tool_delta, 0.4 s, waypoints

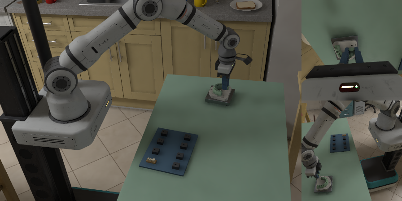R 256 875 1251, 0 100 1, -43 1 -90, 17. Base. Camera 968, -5 60 80, 100 8 0

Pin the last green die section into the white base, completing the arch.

R500501511500501500483 B500500500
